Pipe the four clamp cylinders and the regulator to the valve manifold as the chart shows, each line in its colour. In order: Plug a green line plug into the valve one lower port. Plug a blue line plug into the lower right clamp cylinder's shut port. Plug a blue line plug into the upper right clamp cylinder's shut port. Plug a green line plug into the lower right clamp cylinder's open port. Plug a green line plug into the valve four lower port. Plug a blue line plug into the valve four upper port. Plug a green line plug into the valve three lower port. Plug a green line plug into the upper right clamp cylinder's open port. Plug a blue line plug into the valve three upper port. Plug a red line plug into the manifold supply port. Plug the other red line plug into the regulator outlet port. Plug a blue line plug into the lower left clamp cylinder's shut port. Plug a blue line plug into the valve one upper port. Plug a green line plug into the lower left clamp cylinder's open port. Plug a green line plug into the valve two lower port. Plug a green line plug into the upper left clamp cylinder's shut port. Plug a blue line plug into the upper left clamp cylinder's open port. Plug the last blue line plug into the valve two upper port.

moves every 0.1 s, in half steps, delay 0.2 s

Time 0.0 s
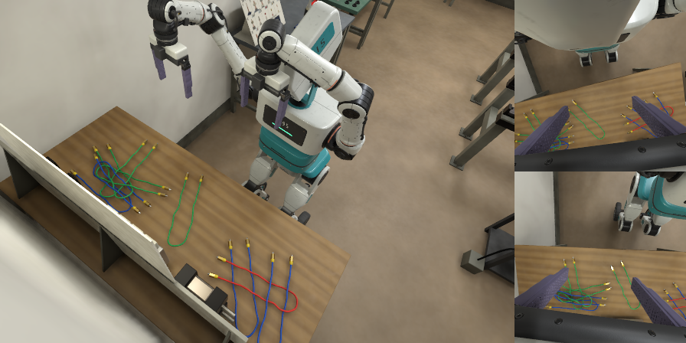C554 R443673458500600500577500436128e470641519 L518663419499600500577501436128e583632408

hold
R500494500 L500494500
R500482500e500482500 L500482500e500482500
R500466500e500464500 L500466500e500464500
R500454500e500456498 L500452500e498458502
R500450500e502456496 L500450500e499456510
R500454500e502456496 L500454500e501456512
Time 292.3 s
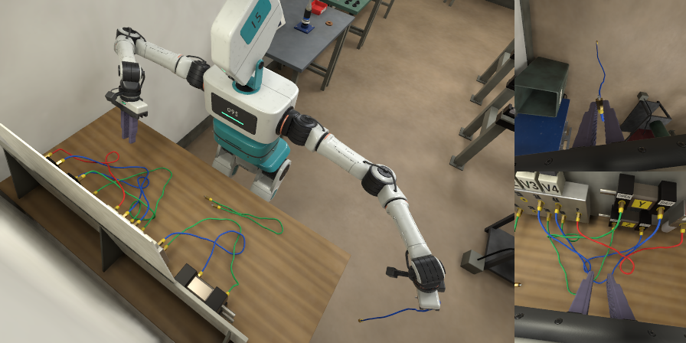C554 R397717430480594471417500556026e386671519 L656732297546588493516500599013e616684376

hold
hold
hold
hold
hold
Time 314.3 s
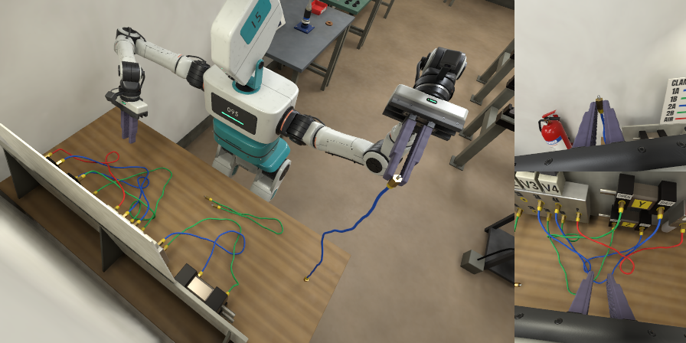C554 R397717430480594471417500556026e386671519 L570600319454531417412500548013e605654375

hold
hold
hold
hold
hold
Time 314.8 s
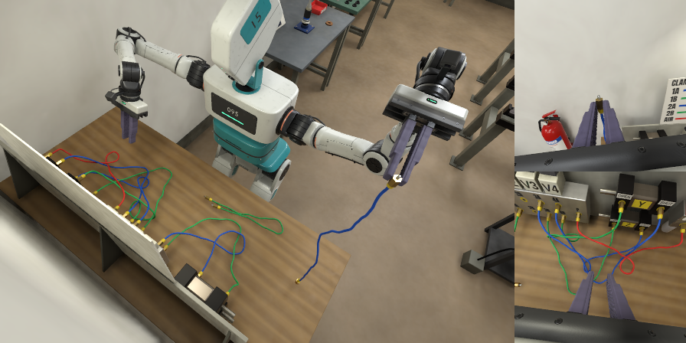C554 R397717430480594471417500556026e386671519 L570600319454531417412500548013e605654375

hold
hold
hold
hold
hold
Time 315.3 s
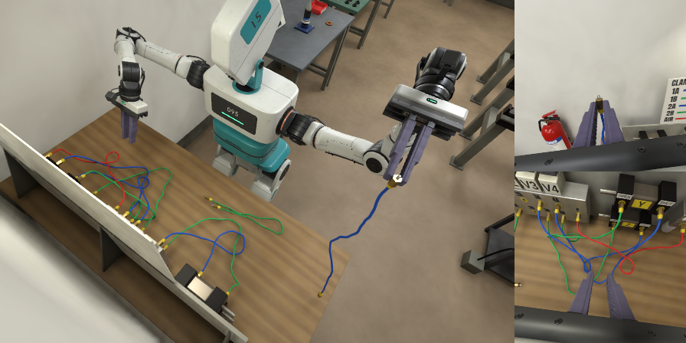C554 R397717430480594471417500556026e386671519 L570600319454531417412500548013e605654375

hold
hold
hold
hold
hold
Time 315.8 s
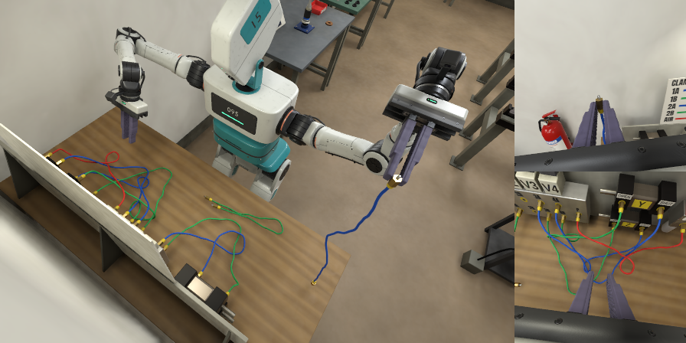C554 R397717430480594471417500556026e386671519 L570600319454531417412500548013e605654375

hold
hold
hold
hold
hold
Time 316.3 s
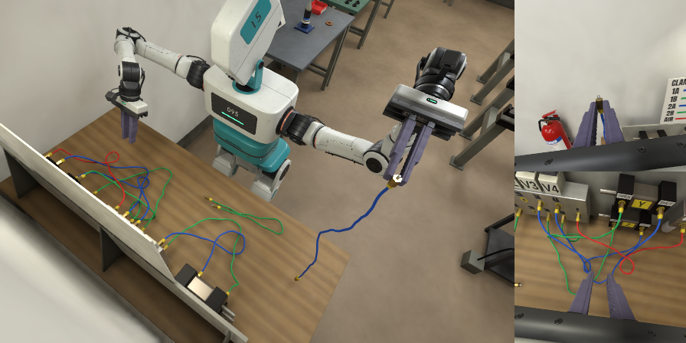C554 R397717430480594471417500556026e386671519 L570600319454531417412500548013e605654375

L499512506498498502500
L497528512496498504500
L494548513496498504500
L488566513
L478576496506508497500
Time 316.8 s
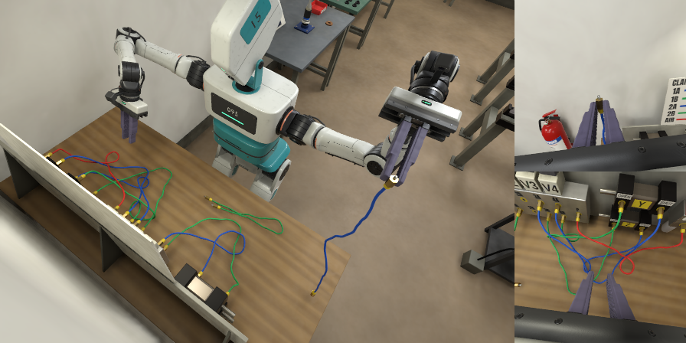C554 R397717430480594471417500556026e386671519 L570603320455529416412500547013e607658375

L471580475513518493500
L465580458517524490500
L463576450520526486500
L464576446518526484500
L464576446518526484500e491500491
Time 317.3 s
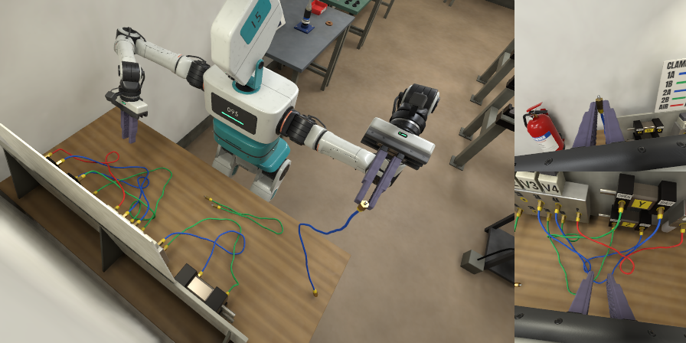C554 R397717430480594471417500556026e386671519 L564623316448536423417500556013e614671376

L465578450518526484500
L467580454518526482500
L466586460519526478500
L467590468519524474500
L471590473517524472500
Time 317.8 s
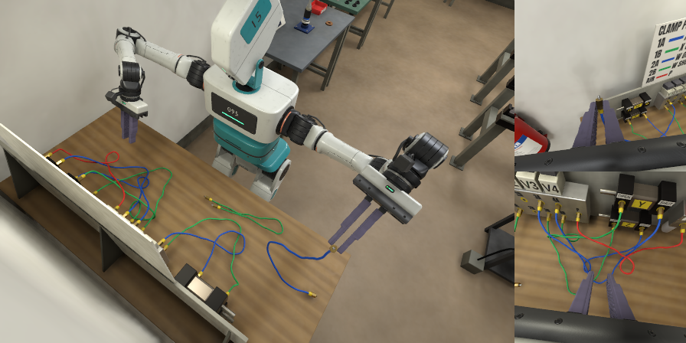C554 R397717430480593471417500556026e386671519 L554645302438558446434500575013e610671372

L473592475517526472500
L473592475515526472500
L475592475514526469500
L476590479512528469500
L478588485510534469500
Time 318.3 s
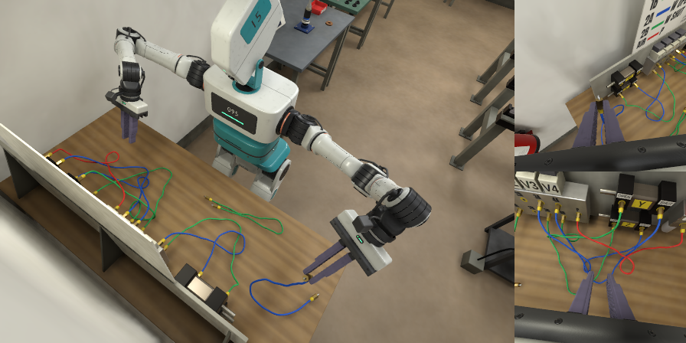C554 R397717430480593471417500556026e386671519 L545670294446580473455500589013e598668364

L480586498505542472500
L483584510503550476500
L486582517501556478500
L486580519501558478500
L486580520499560478500
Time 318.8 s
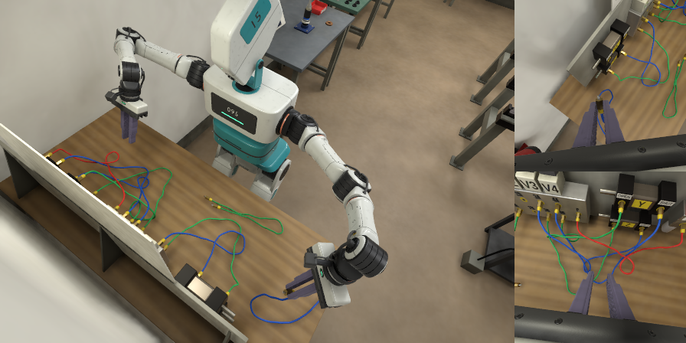C554 R397717430480593471417500556026e386671519 L539695292464593496491500600013e583669357

L488580519494560479500e494522495
L488580517492560481500
L490580519492558485500
L493582527491558489500
L498582536493558493500
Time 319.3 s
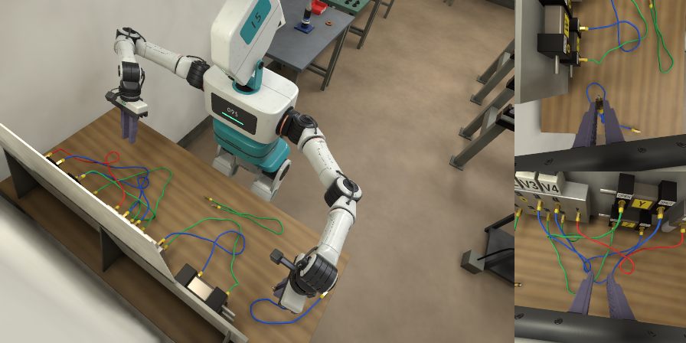C554 R397717430480594471417500556026e386671519 L535720297488599507551500586013e580677354

L501580546496558498500
L504580553500560500500
L506582555500560500500
L506582553500558500500
L506576553500552500500
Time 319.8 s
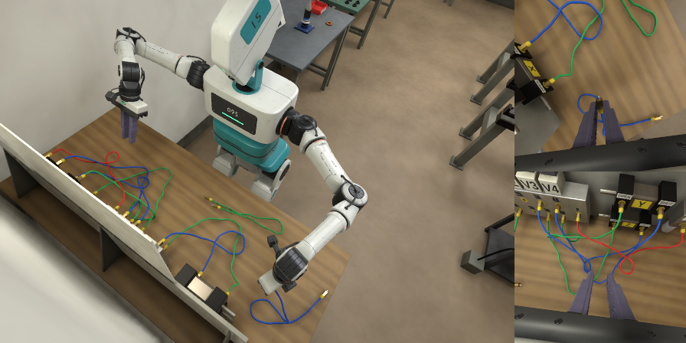C554 R397717430480594471417500556026e386671519 L535740308497600505587500549013e589684357

L506570553500546500500
L510558551496536500500
L512548550496524500500
L513542546496518500500
L509540541496514500500
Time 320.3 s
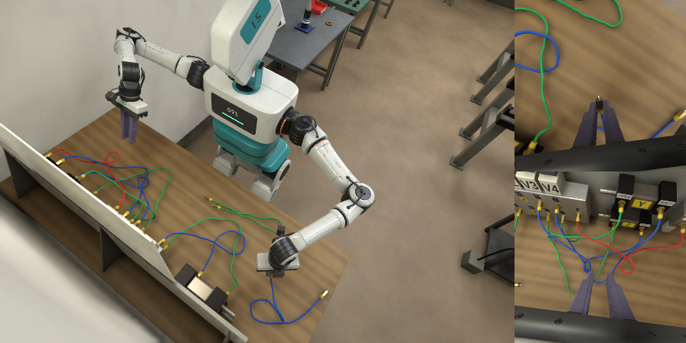C554 R397717430480594471417500556026e386671519 L537760322500600504600500505013e599690362

L509534531498508500500
L506530519498504500500
L501520510
L502512504500500500513
L500506502
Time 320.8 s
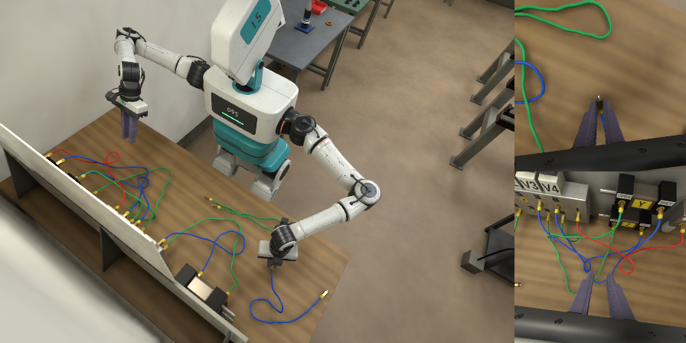C554 R397717430480594471417500556026e386671519 L539771332500600500600500493013e605692366

hold
hold
hold
hold
L500498500
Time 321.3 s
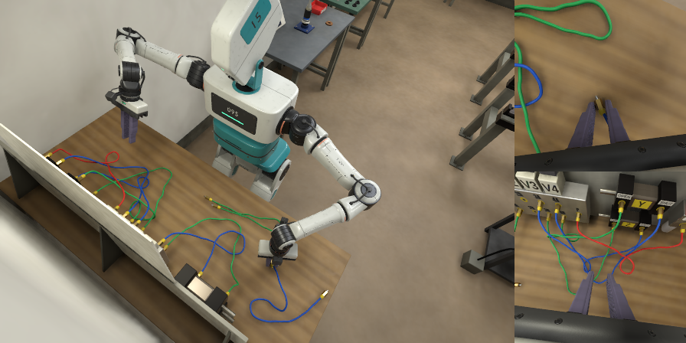C554 R397717430480593471417500556026e386671519 L540772333500600499600500493026e605692366

L500486498502500500500
L501474494506500501500
L500460482520500498500e474490481
L497450470539500496500e442490461
L496454465543500497500
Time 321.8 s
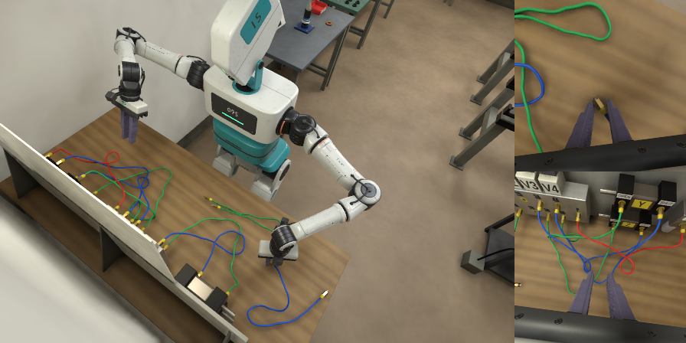C554 R397717430480593471417500556026e386671519 L540768332500600504600500493026e603691365

L497466472537500496500
L498480484520500498500
hold
hold
hold
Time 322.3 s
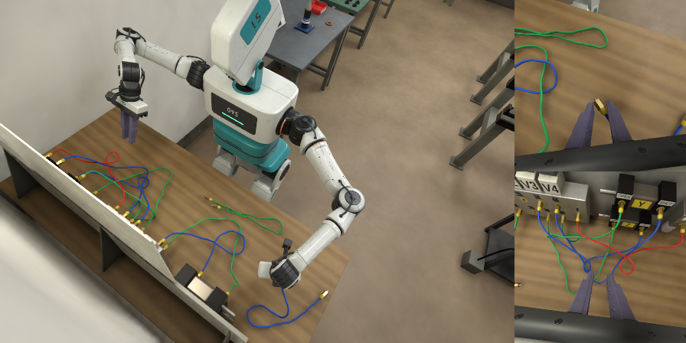C554 R397717430480594471417500556026e386671519 L539759325502594533600501493026e589691357

hold
L500500500500500500474
hold
hold
hold
